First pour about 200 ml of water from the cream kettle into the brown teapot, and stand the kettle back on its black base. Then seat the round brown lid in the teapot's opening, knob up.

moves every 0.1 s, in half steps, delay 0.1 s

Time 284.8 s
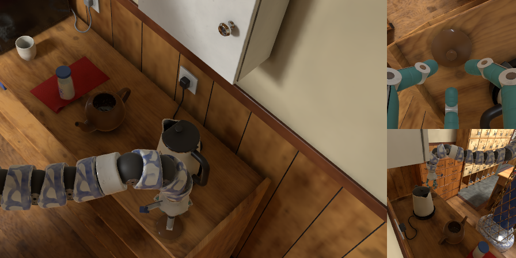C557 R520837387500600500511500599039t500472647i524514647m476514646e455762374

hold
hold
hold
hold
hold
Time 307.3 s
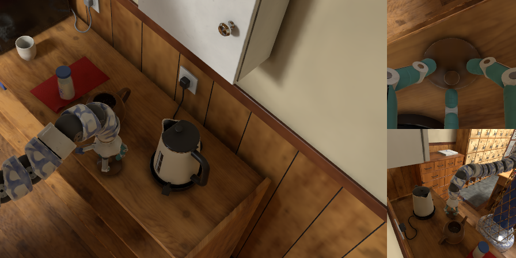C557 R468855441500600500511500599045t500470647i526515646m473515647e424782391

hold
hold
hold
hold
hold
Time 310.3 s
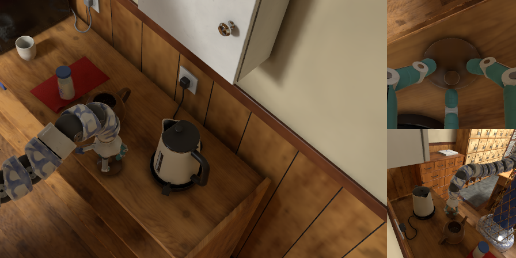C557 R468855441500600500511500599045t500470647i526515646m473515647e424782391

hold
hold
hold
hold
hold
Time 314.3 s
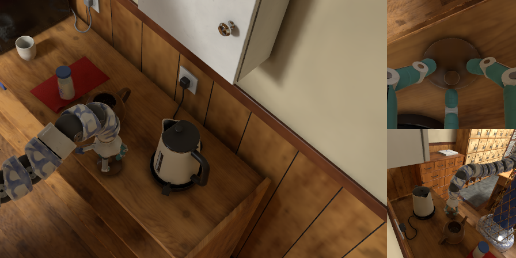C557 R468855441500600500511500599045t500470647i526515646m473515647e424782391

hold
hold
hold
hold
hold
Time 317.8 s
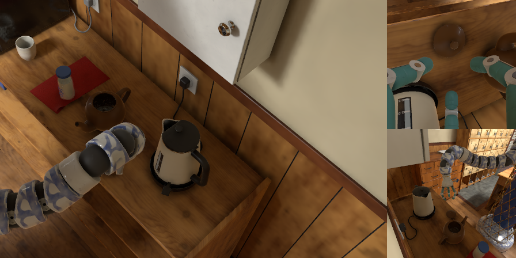C557 R477825428477591535489462592053t500466647i530517647m470517647e442770363

R525480462544482501500
R525484465544484498500
R525486465543486494500
R523490466544488490500
R522490467545490487500
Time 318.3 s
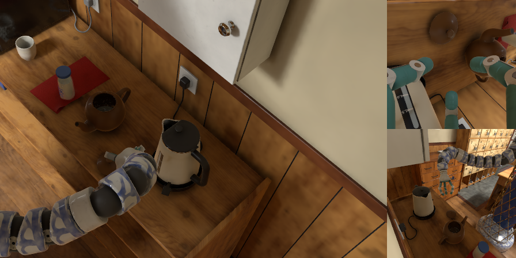C557 R483822422473577557477437574053t500466647i530517647m470517647e446776347

R522492467543492485500
R522490467543494483500
R519492470542494481500
R519494470542496478500
R519496473541500477500
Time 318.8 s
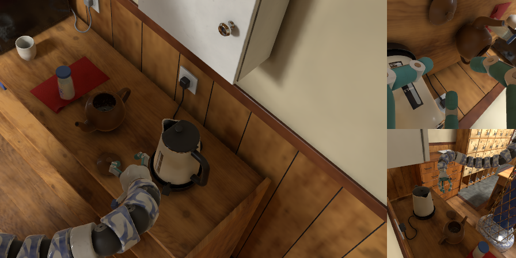C557 R488820416478560577465421551053t500466647i530517647m470517647e444785334

R517498474540502475500
R514498474538504474500
R514496477537506472500
R515496478537508470500
R514496477534510469500
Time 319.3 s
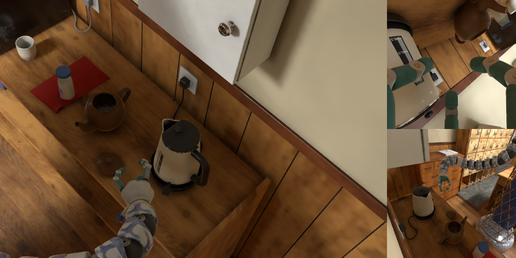C557 R492819412489540591451418530053t500466647i530517647m470517647e438797324

R514498480533512468500
R514498480530514468500
R511498482530516468500
R512496481529518466500
R512496484526520466500
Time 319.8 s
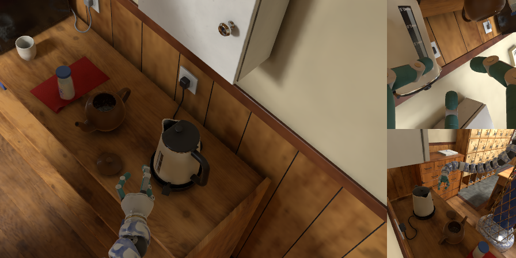C557 R496819408505519598435426518053t500466647i530517647m470517647e429809319

R511496485522522464500
R512498487520524466500
R511498488519526464500e445558514
R513496488516528464500e446556521
R515496490513530464500
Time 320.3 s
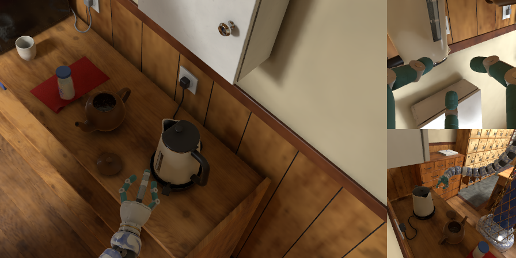C557 R500818405523502597422441520053t500466647i530517647m470517647e418820320

R515498492510530467500
R516500494507532469500
R516500494505534469500
R519498497502536469500
R520498498497538470500
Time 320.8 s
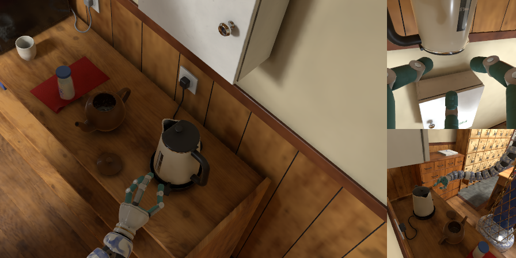C557 R504818403543490590416459536053t500466647i530517647m470517647e408828326

R524500500494540473500
R525504501490540477500
R530506503487540479500
R534506505485540484500
R535506506481540488500
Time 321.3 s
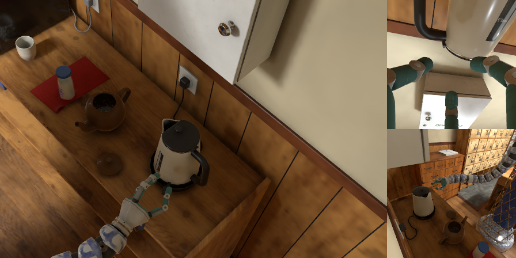C557 R511819403564486576424476560053t500466647i530517647m470517647e401832335

R538508506478540490500
R539508508475540493500
R539510508473538497500e503490530
R536508508475534499500e509486519
R529506506479528500500e515484511
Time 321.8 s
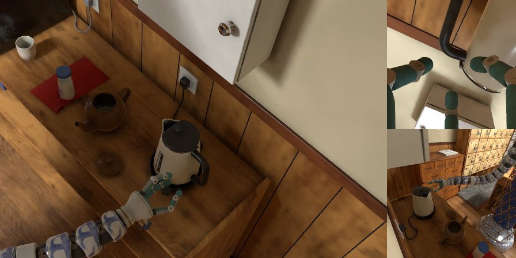C557 R520822404581495559441491580053t500466647i530517647m470517647e400831341

R522500507483522499500e514486509
R517498507487518501500e509492522
R514496504492514500500e503498530
R508498503e500500527
Re499500517
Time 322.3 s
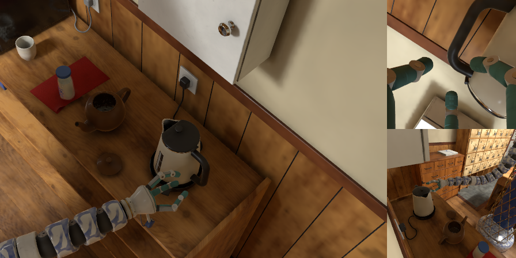C557 R524822404587500549451499587053t500466647i530517647m470517647e401829345

hold
hold
R497498500
hold
hold
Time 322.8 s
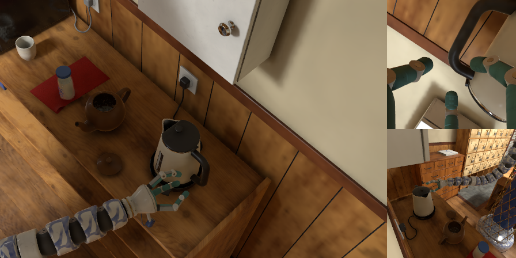C557 R525823405588500548452499588053t500466647i530517647m470517647e401829346

hold
hold
hold
hold
hold
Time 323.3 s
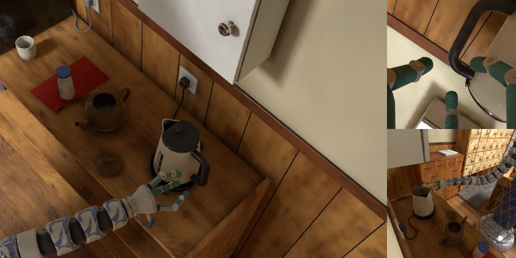C557 R525823405588500548452499588053t500466647i530517647m470517647e401829346

hold
hold
hold
hold
hold
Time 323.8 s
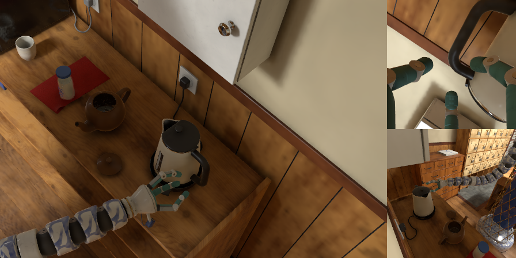C557 R525823405588500548452499588053t500466647i530517647m470517647e401829346

hold
hold
hold
hold
hold
